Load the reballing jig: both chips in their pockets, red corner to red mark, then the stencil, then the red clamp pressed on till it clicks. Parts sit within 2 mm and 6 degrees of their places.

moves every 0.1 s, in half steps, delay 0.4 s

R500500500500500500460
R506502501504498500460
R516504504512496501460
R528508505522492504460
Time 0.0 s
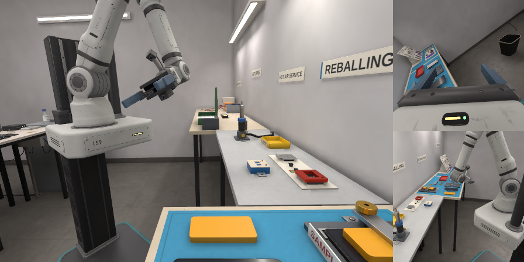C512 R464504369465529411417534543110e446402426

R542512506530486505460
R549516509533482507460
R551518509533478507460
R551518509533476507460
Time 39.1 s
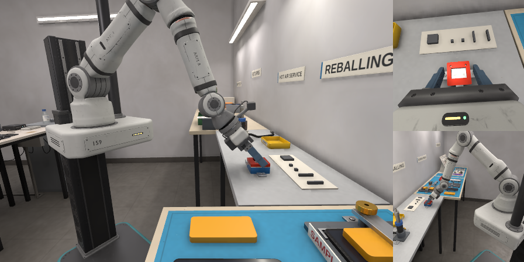C512 R548558390565576498496500400070e474428405

R462440502
R452440501
R458454502
R472470501
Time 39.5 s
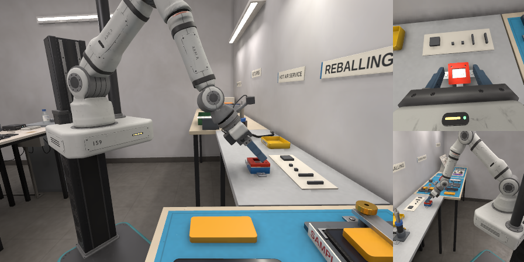C512 R547553390565576497496500400070e471425406

R488488501
hold
hold
hold
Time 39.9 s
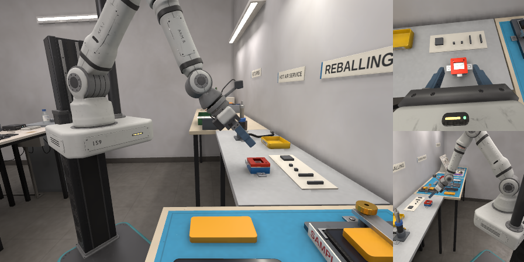C512 R539542390565576497496500400070e461415408

hold
R500498500
hold
hold
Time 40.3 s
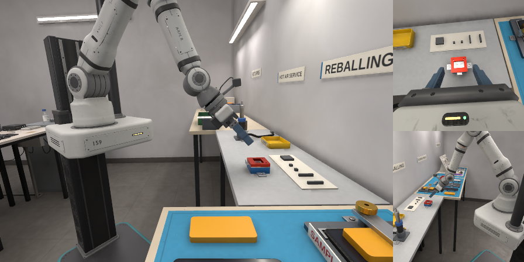C512 R538541390565576498496500400070e459413408

hold
hold
hold
hold
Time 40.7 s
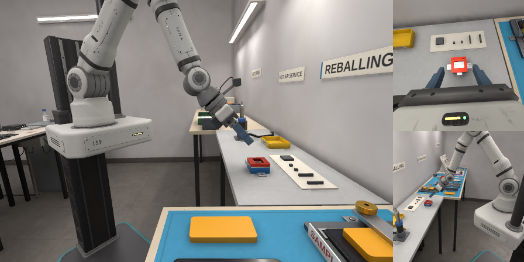C512 R538541390565576498496500400070e459413408

hold
hold
hold
hold
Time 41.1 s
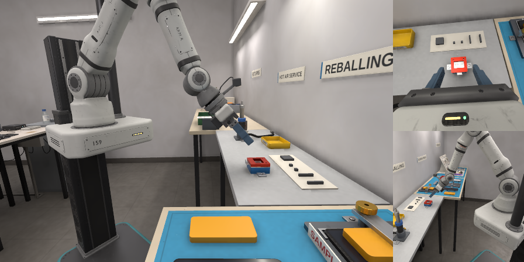C512 R538541390565576498496500400070e459413408

done
